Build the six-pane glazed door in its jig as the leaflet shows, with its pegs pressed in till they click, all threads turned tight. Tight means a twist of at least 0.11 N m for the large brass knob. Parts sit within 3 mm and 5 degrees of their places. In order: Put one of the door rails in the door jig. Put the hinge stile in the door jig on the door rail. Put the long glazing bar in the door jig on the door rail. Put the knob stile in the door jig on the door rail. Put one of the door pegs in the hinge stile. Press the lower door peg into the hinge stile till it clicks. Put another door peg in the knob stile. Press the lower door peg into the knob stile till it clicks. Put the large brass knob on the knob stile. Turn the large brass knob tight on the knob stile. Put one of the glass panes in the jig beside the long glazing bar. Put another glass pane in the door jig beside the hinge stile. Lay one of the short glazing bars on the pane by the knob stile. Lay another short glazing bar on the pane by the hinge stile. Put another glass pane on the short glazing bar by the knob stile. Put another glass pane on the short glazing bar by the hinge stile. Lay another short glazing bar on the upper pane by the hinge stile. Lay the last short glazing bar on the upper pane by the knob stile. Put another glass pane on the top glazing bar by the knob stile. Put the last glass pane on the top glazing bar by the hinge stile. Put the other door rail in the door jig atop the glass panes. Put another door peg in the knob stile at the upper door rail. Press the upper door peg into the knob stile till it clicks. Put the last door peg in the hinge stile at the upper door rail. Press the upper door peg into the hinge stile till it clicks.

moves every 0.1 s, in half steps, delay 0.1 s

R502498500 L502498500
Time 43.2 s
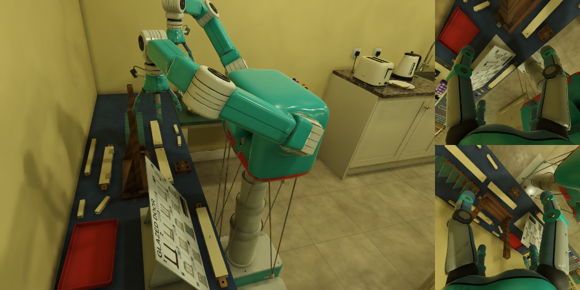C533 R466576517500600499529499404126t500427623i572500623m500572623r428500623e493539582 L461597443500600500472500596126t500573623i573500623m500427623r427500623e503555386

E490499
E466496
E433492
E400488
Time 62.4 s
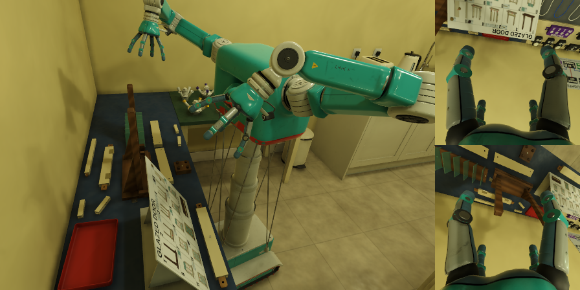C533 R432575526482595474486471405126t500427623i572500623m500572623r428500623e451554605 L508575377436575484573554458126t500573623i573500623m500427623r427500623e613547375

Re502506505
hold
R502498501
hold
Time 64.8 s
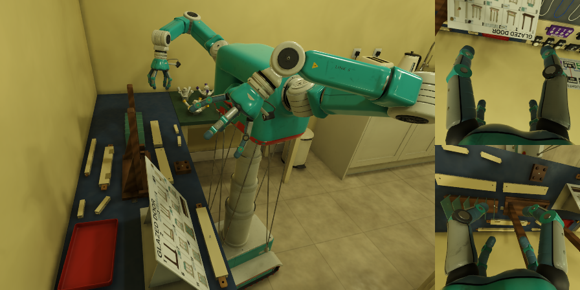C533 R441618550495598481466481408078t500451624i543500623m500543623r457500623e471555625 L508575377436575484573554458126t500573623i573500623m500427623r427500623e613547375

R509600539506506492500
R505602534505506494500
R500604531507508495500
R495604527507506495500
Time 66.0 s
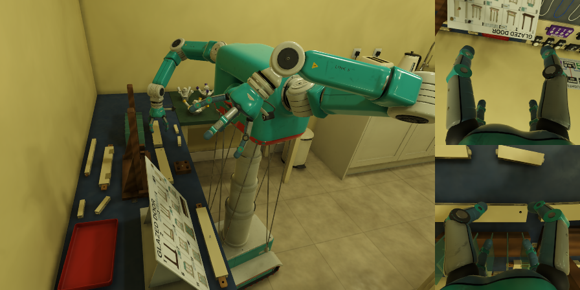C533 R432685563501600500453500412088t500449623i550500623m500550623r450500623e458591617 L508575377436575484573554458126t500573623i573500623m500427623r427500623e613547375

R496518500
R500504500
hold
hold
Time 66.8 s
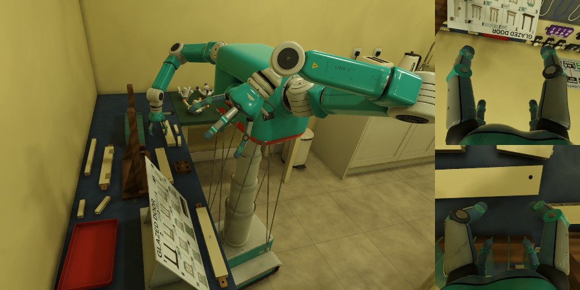C533 R431688563500600500453500412088t500449623i550500623m500550623r450500623e458593616 L508575377436575484573554458126t500573623i573500623m500427623r427500623e613547375

R514496503
R530496507500498500500
R548496511502496501500
R556496513502496501500
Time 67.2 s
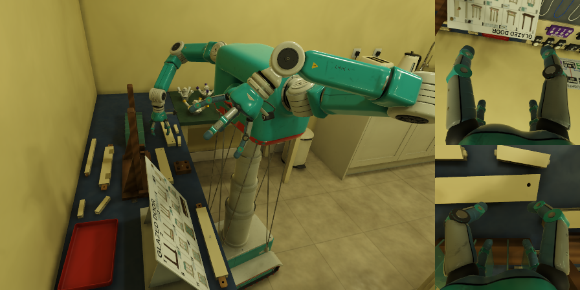C533 R437688564500600501454501411088t500449623i550500623m500550623r450500623e460592618 L508575377436575484573554458126t500573623i573500623m500427623r427500623e613547375

R550496512500496500500
R536496509
R519498503500498500500
R506498501
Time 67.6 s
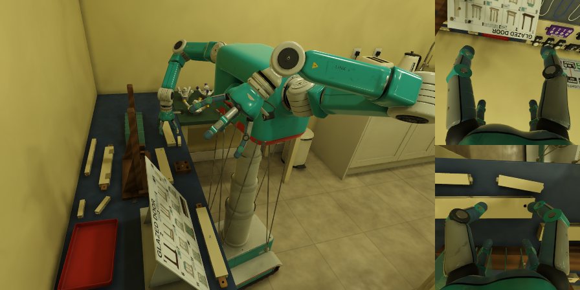C533 R445688566500600501456501410088t500449623i550500623m500550623r450500623e462591620 L508575377436575484573554458126t500573623i573500623m500427623r427500623e613547375

R502498501
hold
hold
hold
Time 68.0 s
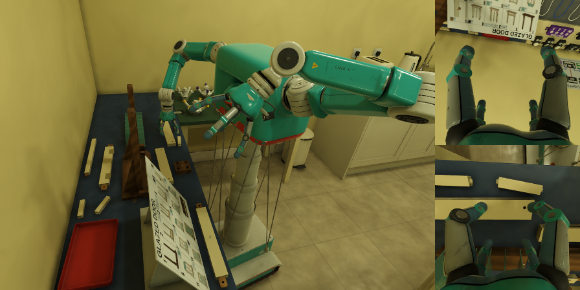C533 R445688566500600501456501410088t500449623i550500623m500550623r450500623e462591621 L508575377436575484573554458126t500573623i573500623m500427623r427500623e613547375

R504510500
R508522502
R512534504
R512542502
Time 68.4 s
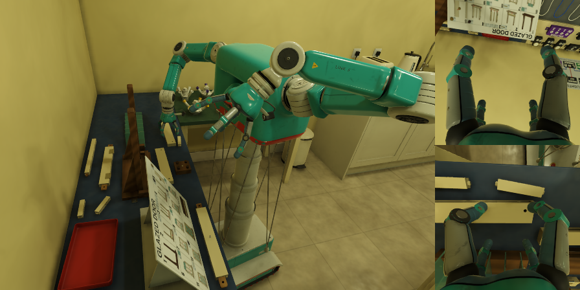C533 R446692566500600501456501410088t500449623i550500623m500550623r450500623e462594620 L508575377436575484573554458126t500573623i573500623m500427623r427500623e613547375

R509542500
R506536501
R504530502
R502522501e496512491
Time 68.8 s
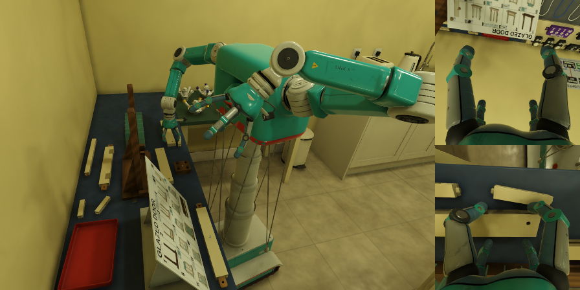C533 R448700566500600501456501410088t500449623i551500622m500550623r450500623e463599618 L508575377436575484573554458126t500573623i573500623m500427623r427500623e613547375

R502520501t500505500i494500501m500495500r505500500
R499518502t500506500i492500502
Rm500495500r505500500
R498516504503500506500t500503500m500495500r505500500
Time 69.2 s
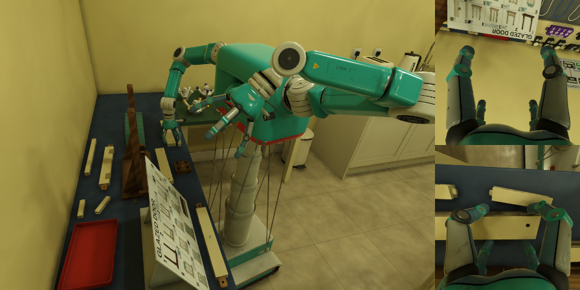C533 R448700566503600499456501410079t500454623i549500620m500546623r454500623e462599618 L508575377436575484573554458126t500573623i573500623m500427623r427500623e613547375

Rt500504500i493500503m500495500r505500500
Rt500504500m500495500r505500500
Rt500505500m500495500r505500500
Rt500505500i493500503m500495500r505500500
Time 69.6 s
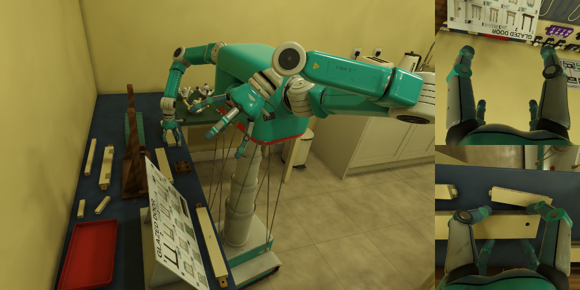C533 R448700566503600499456501410072t500458623i548500620m500543623r458500623e462599618 L508575377436575484573554458126t500573623i573500623m500427623r427500623e613547375

Rt500505499i491500502m500493499r507500499
Rt500515496i475500499m500478495r522500495
Rt500526492i462500492m500465487r535500487
Rt500529490i460500489m500464484r538500484
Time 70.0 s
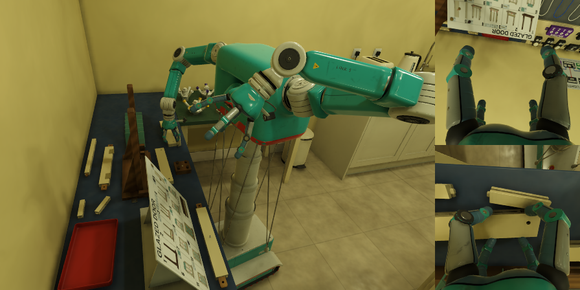C533 R448701565502600499456500410063t500460623i542500620m500536622r462500623e462599618 L508575377436575484573554458126t500573623i573500623m500427623r427500623e613547375

R500510509
R498498508m500466485
R498484508
R499464506i464500489
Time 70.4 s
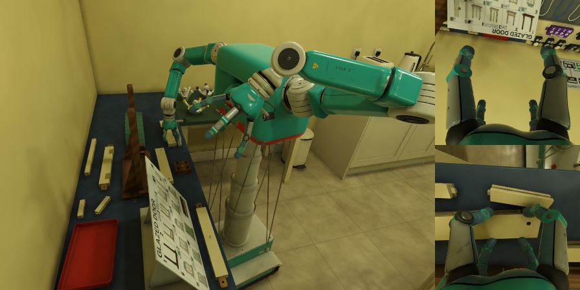C533 R448700566501600500456501410062t500461623i541500621m500536622r462500622e462599618 L508575377436575484573554458126t500573623i573500623m500427623r427500623e613547375

R500450500
R500452500
R500462500
R500478500
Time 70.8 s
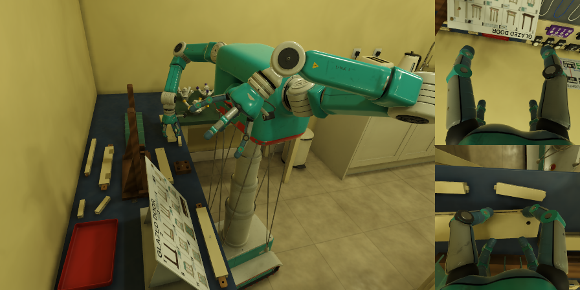C533 R448691566500600501456501410062t500461623i540500622m500536622r462500622e462592620 L508575377436575484573554458126t500573623i573500623m500427623r427500623e613547375

R500490500
hold
hold
R501486498497504501500
R501472494495510502500
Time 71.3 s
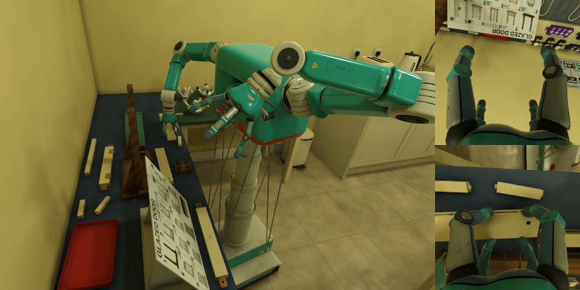C533 R448690566500600501456500410062t500461623i540500622m500536622r462500622e463591621 L508575377436575484573554458126t500573623i573500623m500427623r427500623e613547375

R502458479491518500500
R503450459488524501500
R503446434486526502500
R504450414484528501500
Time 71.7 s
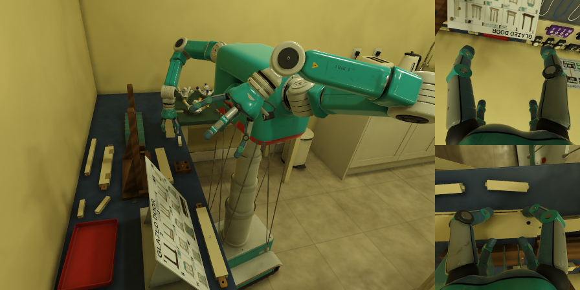C533 R448683561499600494446494416062t500461623i540500622m500536622r462500622e463588622 L508575377436575484573554458126t500573623i573500623m500427623r427500623e613547375

R505458403484528501500
R505464399485528499500
R507466400488526498500
R508468398487526500500
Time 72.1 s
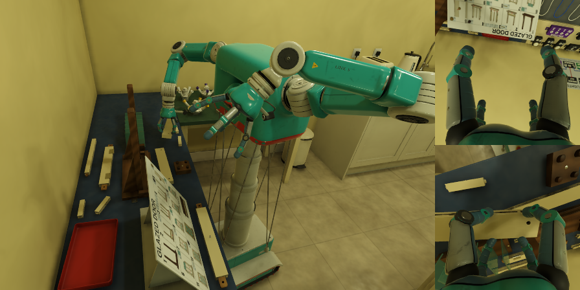C533 R449673538496598481428484433062t500461623i540500622m500536622r462500622e457596614 L508575377436575484573554458126t500573623i573500623m500427623r427500623e613547375

R510470399487526500500e470544441
R513470401488526498500e470542437
R513466401488528498500t500527491i464500487m499466485
R513464401485528499500
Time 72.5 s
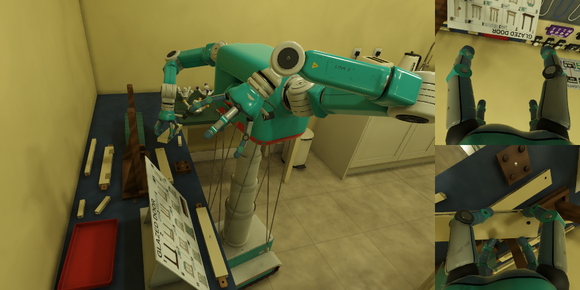C533 R451667517493596473416479450062t500461623i540500622m500536622r462500622e451605600 L508575377436575484573554458126t500573623i573500623m500427623r427500623e613547375

R515460402485530499500
R517460410486530497500
R516462425486530497500
R514468442488526498500i464500486m499466485
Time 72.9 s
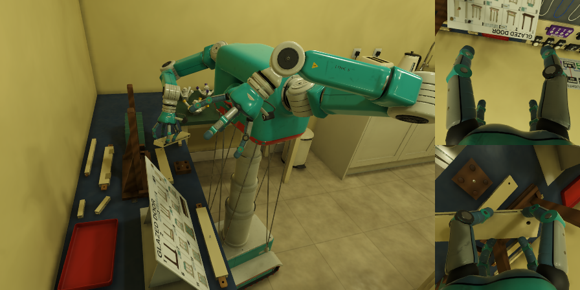C533 R454660498488593466408476469062t500461623i540500622m500536622r462500622e449612588 L508575377436575484573554458126t500573623i573500623m500427623r427500623e613547375

R509476462491518500500m499466485
R506482476496510500500m499466485
R504490488m499466485
Rm499466485
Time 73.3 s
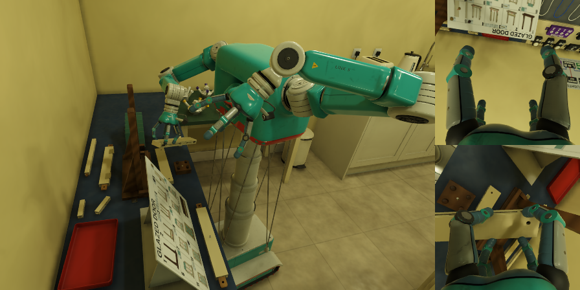C533 R455655488483591461404475485062t500461623i540500622m500536622r462500622e448617578 L508575377436575484573554458126t500573623i573500623m500427623r427500623e613547375

R502498501500500500500m499466485
Rm498466485
Rm498466485 B500500499
Rm498466485 B500500492
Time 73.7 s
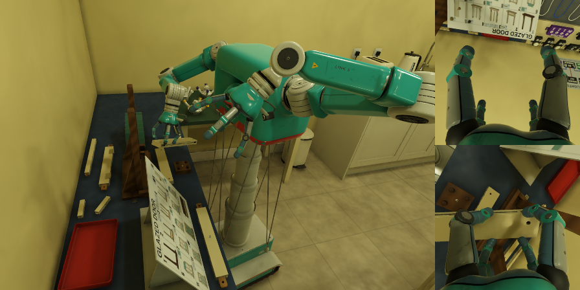C533 R456655488483590461404475486062t500461623i540500622m500536622r462500622e448617578 L508575377436575484573554458126t500573623i573500623m500427623r427500623e613547375

Rm498466485 B500500479
Rm498466485r536500485 B500500463
R503496504m498466485 L499498502 B500499450
Rm498466485 B500498440
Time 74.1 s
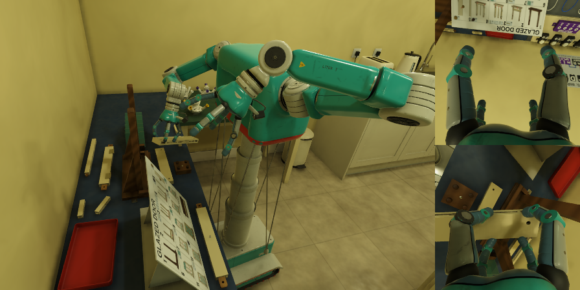C533 R455655494480590462403475492062t500461623i540500622m500536622r462500622e453617583 L500575380435575488570554453126t500573623i573500623m500427623r427500623e606547372

R499498502m498466485 L497498501 B500497431
R499498502m498466485 B500495427
R501496502500502500500m498466485 B500494426
Rm498466485 B501491432
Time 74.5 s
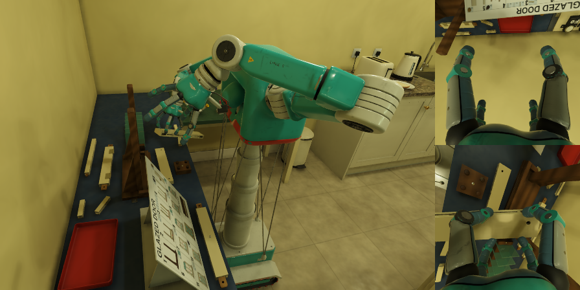C533 R456655516472590468404475515062t500461623i540500622m500536622r462500622e475617604 L473575394434575504558554439126t500573623i573500623m500427623r427500623e572547361

R500498500m498466485 B500489438
Rm498466485 B500488448
R502496498m498466485 B500486458
Rm498466485 B500484472
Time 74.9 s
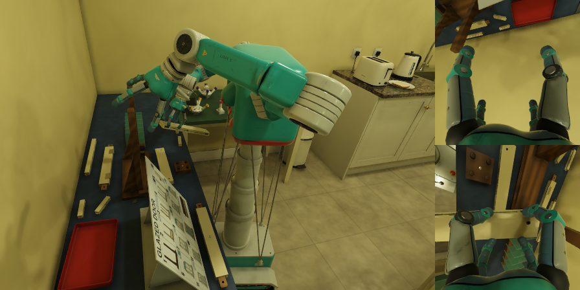C533 R458655529467590472408475529062t500461623i540500622m500536622r462500622e489617613 L457575406435575513548554431126t500573623i573500623m500427623r427500623e553547359

Ri464501485m498466485
R502496496m498466485 L506498496
R504496498m498466485 L508496498
Rm497466485e496492502
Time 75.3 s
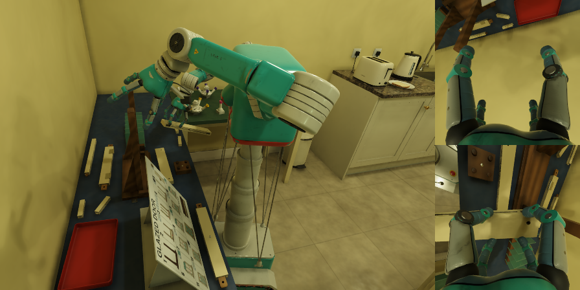C533 R460655530466590473408475531062t500461623i540500622m500536622r462500622e494617614 L456575408435575515546554429126t500573623i573500623m500427623r427500623e548547359

R500498502500498498500m497466485
Rm497466485
Rm497466485
Rm497466485
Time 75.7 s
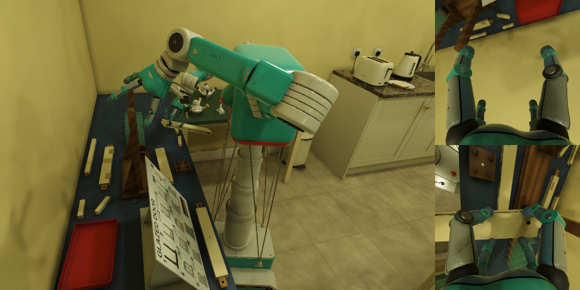C533 R460655531467590473408476531062t500461623i540500622m500536622r462500622e495616615 L455575409436575515546554429126t500573623i573500623m500427623r427500623e547547359

Ri464501485m497466485
Ri464501485m497466485
Ri464501485m497466485 Lt500497500i497500500m500503500r503500500 B500500500
R502496498496504500500i464501485m497466485 L502498500504498496500t500488500i488500500m500512500r512500500
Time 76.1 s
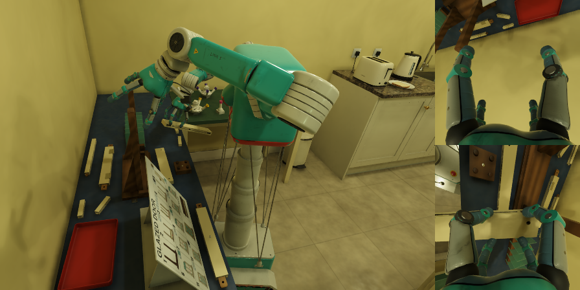C533 R460655531467590473408476531062t500461623i540500622m500536622r462500622e495616615 L455575409436575515546554429126t500573623i573500623m500427623r427500623e547547359

R506494498492508500500i464501485m497466486r536501486 L508498504508498492500t500488500i488500500m500512500r512500500
R500490488488514498500i464501485m497466486r536501486 L504506506512496486500t500490500i489500500m500511500r511500500
R494486478482518498500i464501485m497466486r536501486 L500516510516492480500t500493500i489500500m500511500r511500500
R496478464478524498500m497466485 L506524518520490474500t500494500i489500500m500511500r511500500
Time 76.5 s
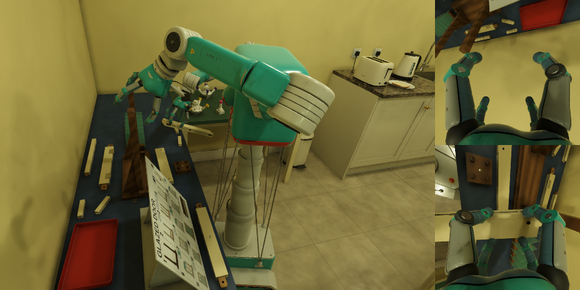C533 R460653529464588468412480543062t500461623i540500622m500536622r462500622e497619615 L455577411443580520553554435103t500559624i558500624m500442624r442500624e544548358

R500472456476526498500m497466485 L512530528522488472500t500495500i489500500m500511500r511500500
R500468448476526498500m497466485 L512538538522488472500t500495500i489500500m500511500r511500500
R496468444476528498500m497466485 L508542544522488472500t500494500i489500500m500511500r511500500
R494466442474528498500m497466485 L508548550522486472500t500492500i489500500m500511500r511500500
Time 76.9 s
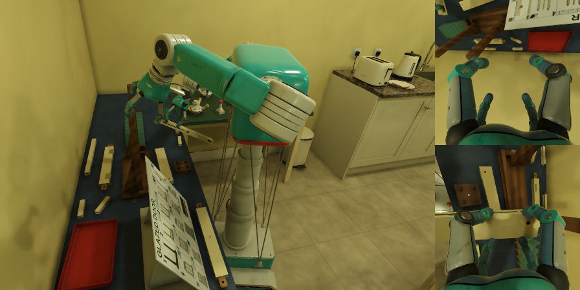C533 R459648519459583461420489559062t500461623i540500622m500536622r462500622e496624609 L458584417456586528568552448086t500553624i547500624m500453624r453500624e537551358

R496466440474528498500i464501484m497466485e494528446 L510552554522486472500t500491500i488500500m500512500r512500500
R500468442474526498500i464501484m496466485e494524446 L514554556520486472500t500491500i488500500m500512500r512500500
R500468444474526498500i464501484m496466485 L514556560520486472500t500491500i494500500m500506500r506500500
R500474448474526498500i464501485m496466486r536501486 L514560562520486472500t500488500i494500500m500506500r506500500
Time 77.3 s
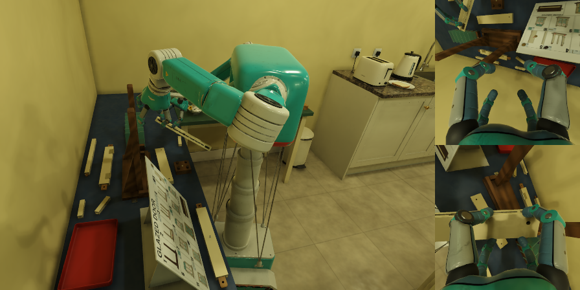C533 R457642506451575455434503575062t500461623i540500621m500536622r462500622e495630597 L460596429472588538583542464063t500543624i534500624m500466624r466500624e527557358

R500478454474526498500i464501485m496466486r536501486 L516562560520486472500i498500499m500502499r502500499
R502482464476524498500i464501485m496466486r536501486 L518562562518484472500t500493498i486500496m500514496r514500496
R502488474478520500500i464501485m496466486r536501486 L520562562518484472500t500497500i499500500m500501500r501500500
R502492486482514500500i464501484m496466485r536501486 L518562560518486472500t500492497i491500497m500509497r509500497
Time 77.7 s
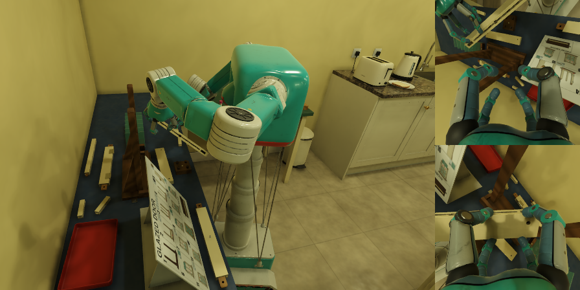C533 R457638496442566451451520585062t500461623i540500621m500536622r462500622e499638584 L464612444487586549595525481043t500532623i525500622m500475622r475500622e514569360

R504496494488510500500i464501484m496466485r536501486 L518564558518486470500t500498500i505500501m500495501r495500501e460544518
R502496498492506500500i464501484m496466485r536501486e508506500 L520564558518486470500i504500501m500496501r496500501
Ri464501484m496466485r536501486 L520558554520486470500
Ri464501484m496466485r536501486 L520556552520486470500t500501501
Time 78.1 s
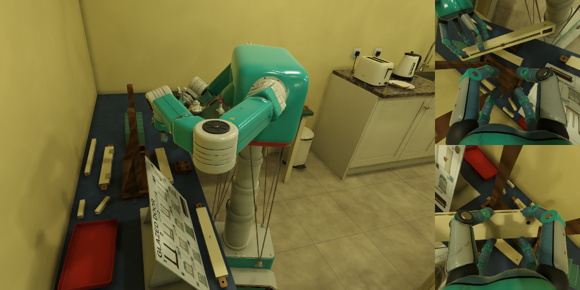C533 R457638495440563450455525586062t500461623i540500621m500536622r462500622e501640583 L467624455499581559599507492043t500529622i528500623m500472623r472500623e508576363

Ri464501484m496466485r536501486 L518556548518488470500
Ri464501484m496466485r536501486 L514546542516490472500
Ri464501484m496466485r536501486 L512538536516490476500
Ri464501484m496466485r536501486 L510526526512492482500
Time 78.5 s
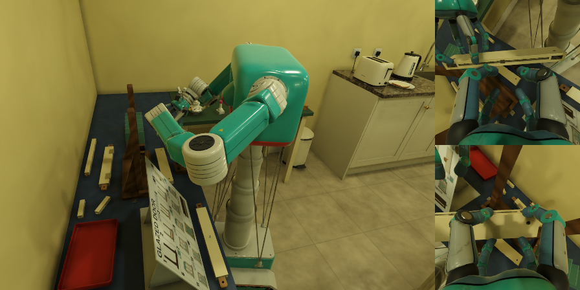C533 R457638495440563450455525586062t500461623i540500621m500536622r462500622e501640584 L471635465511571569599485500045t500530623i529500623m500471623r471500623e503588367

Ri464501484m496466485r536501486 L506516516508496486500
Ri464501484m496466485r536501486 L504506508
Ri464501484m496466485r536501486
Ri464501484m496466485r536501486 L502498500
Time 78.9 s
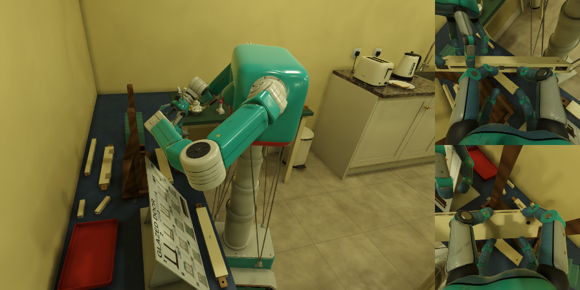C533 R457638495440563450455525586062t500461623i540500621m500536622r462500622e501640584 L472638469515567573597477502045t500530623i529500623m500471623r471500623e502594369

Rt500526492i464501484m496466485r536501486
Ri464501484m496466485r536501486
Ri464501484m496466485r536501486
Ri465501484m496466485r536501486
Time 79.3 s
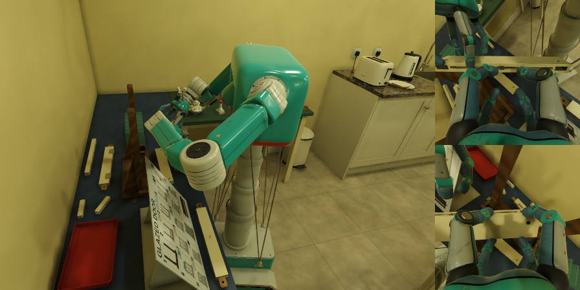C533 R457638495440563450455525586062t500461623i540500621m500536622r462500622e501640584 L472638468515567573597477502045t500530623i529500623m500471623r471500623e502594369

Ri465501484m496466485r536501486
Ri465501484m496466485r536501486 L502498502
Ri465501484m496466485r536501486 L506502512
Ri465501484m496466485r536501486 L512506524502502500500
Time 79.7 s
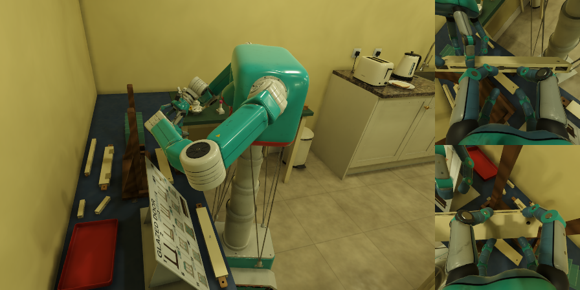C533 R457638495440563450455525586062t500461623i540500621m500536622r462500622e501640584 L472639469515567573597477502045t500530623i529500623m500471623r471500623e502594369

Ri465501485m496466485r536501486 L514512532
Ri465501485m496466485r536501486 L514518536
Ri465501485m496466485r536501486 L510518532
Ri465501485m496466485r536501486 L508516524
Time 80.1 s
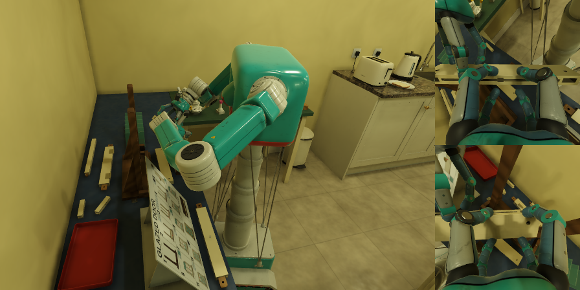C533 R457638495440563450455525586062t500461623i540500621m500536622r462500622e501640584 L475642476515566573597477500045t500530623i529500623m500471623r471500623e499597372

Ri465501485m495466485r536501486 L504510514
Ri465501485m495466485r536501486
Ri465501485m495466485r536501486
Ri465501485m495466485r536501486 Lt500497500i497500500m500503500r503500500
Ri465501485m495466485r536501486 Lt500495500i495500500m500505500r505500500
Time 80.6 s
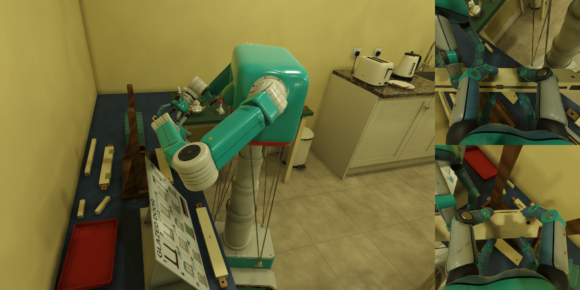C533 R457638495440563450455525586062t500461623i540500621m500536622r462500622e501640584 L475644478515566574597477501045t500529623i529500623m500471623r471500623e498599374

Ri465501485m495466485r536501486 Lt500495500
Ri465501485m495466485r536501486 Lt500495500i495500500m500505500r505500500
Ri465501485m495466485r536501486 Lt500495500i495500500m500505500r505500500
Ri465501485m495466485r536501486 Lt500495500i495500500m500505500r505500500
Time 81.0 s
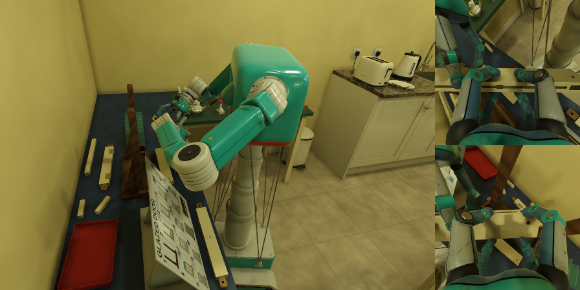C533 R457638495440563450455525586062t500461623i540500621m500536622r462500622e501640584 L475644478515566574597477501033t500523623i524500623m500476623r476500623e498599374

Ri465501485m495466485r536501486 Lt500495500i495500500m500505500r505500500
Ri465501485m495466485r536501486 Lt500496498i495500498m500505498r505500498
Ri465501485m495466485r536501486 Lt500487493i481500490m500519490r520500490
Ri465501485m495466485r536501486 Lt500478487i469500480m500531480r531500480
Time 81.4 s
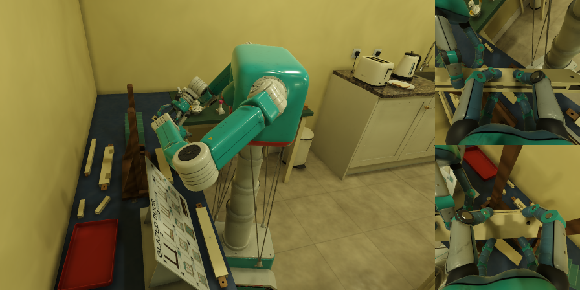C533 R457638495440563450455525586062t500461623i540500621m500536622r462500622e501640584 L475644478515566574597477501027t500520623i521500623m500479623r479500623e498599374

Ri465501485m495466485r536501486 Lt500475484i466500475m500535475r535500475
Ri465501485m495466485r536501486 Lt500476485i467500477m500533477r533500476
Ri465501485m495466485r536501486
Ri465501485m495466485r536501486 Lt500477486
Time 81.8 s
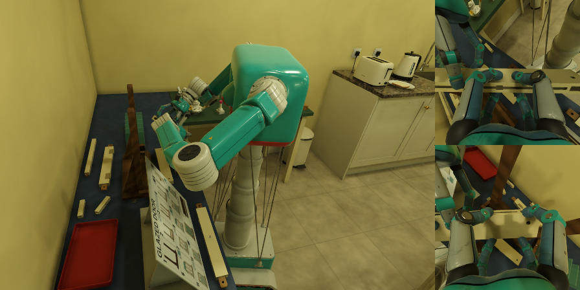C533 R457638495440563450455525586062t500461623i540500621m500536622r462500622e501640584 L475644478515566573597477501024t500518622i519500622m500480622r480500622e498599374

Ri465501485m495466485r536501486
Rt500521494i471501490m498471490r530501491
Rt500508499i488500498m498488498r512501498
Rt500499500i501500500m500501500r499500500
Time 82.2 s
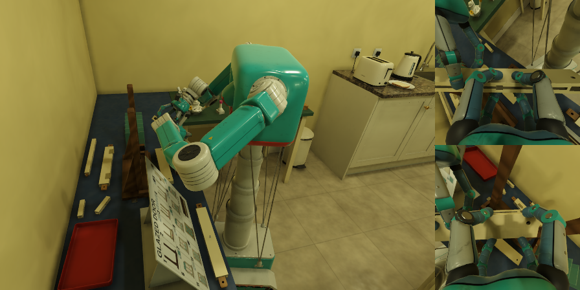C533 R457638495440563450455525586063t500460623i540500621m500537623r462500623e501640584 L475644478515566573597477501024t500519622i519500622m500480622r480500622e498599374

Rt500498500i502500500m500502500r498500500
Rt500498500i503500500m500503500r497500500
Rt500497500i504500500m500503500r496500500
Rt500495500i507500501m500508500r494500500
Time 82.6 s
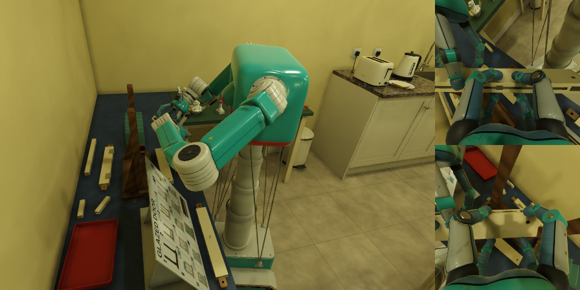C533 R457638495440563450455526586070t500457623i543500621m500540623r458500623e501640584 L475644478515566574597477501024t500518622i519500622m500480622r480500622e498599374

Rt500495500i507500502m500509500r494500500
Rt500497499i503500501m500506500r496500500
Rt500499500i499500501
R502496502t500501500
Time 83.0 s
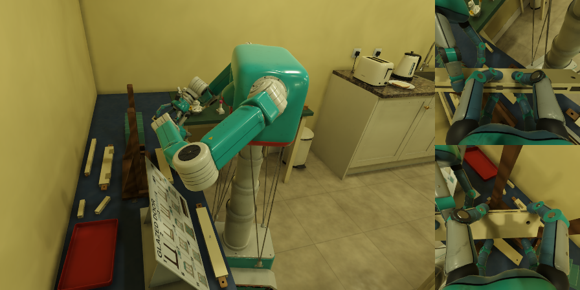C533 R457638495440563450455526586081t500452623i549500623m500547623r453500623e501640584 L475644478515566573597477501024t500518622i519500622m500480622r480500622e498599374

R508490506
R516482512
R526474520
R532468526
